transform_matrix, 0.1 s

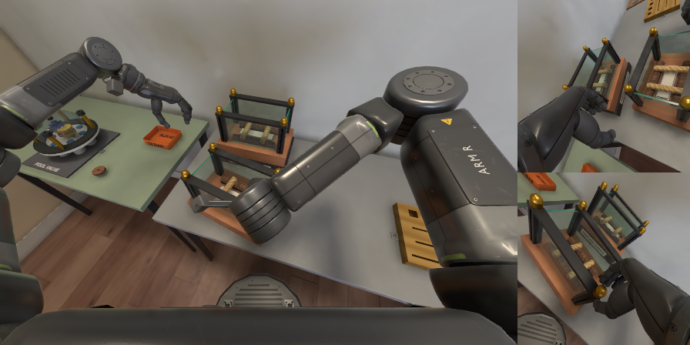R 293 6 215, -1 -1 -100, 100 -7 -1, 35, tips 15 22 124, 21 72 125, 4 71 125, -12 73 121, -27 74 109. L 564 270 290, -1 0 -100, -43 90 1, 46, tips 15 -16 124, 21 -77 126, 4 -77 125, -12 -78 122, -28 -79 109. Base. Head 0 51. Camera 70 2 651, 62 0 -79, 0 -100 0
right matrix: 0.073 0.997 -0.006 0.293 0.997 -0.073 -0.006 0.006 -0.006 -0.005 -1.000 0.215; gripper: 0.035; thumb: 0.015 0.022 0.124; index: 0.021 0.072 0.125; middle: 0.004 0.071 0.125; ring: -0.012 0.073 0.121; little: -0.027 0.074 0.109
left matrix: -0.903 -0.429 -0.009 0.564 -0.429 0.903 0.003 0.270 0.007 0.006 -1.000 0.290; gripper: 0.046; thumb: 0.015 -0.016 0.124; index: 0.021 -0.077 0.126; middle: 0.004 -0.077 0.125; ring: -0.012 -0.078 0.122; little: -0.028 -0.079 0.109
base: 0.000 0.000 0.000
head: -0.001 0.898

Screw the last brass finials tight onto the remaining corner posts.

right matrix: 0.073 0.997 -0.006 0.293 0.997 -0.073 -0.006 0.006 -0.006 -0.005 -1.000 0.216; gripper: 0.027; thumb: 0.015 0.027 0.124; index: 0.021 0.068 0.125; middle: 0.004 0.067 0.125; ring: -0.012 0.069 0.121; little: -0.027 0.070 0.109
left thumb: 0.016 -0.016 0.124; index: 0.021 -0.078 0.125
head: 0.000 0.897
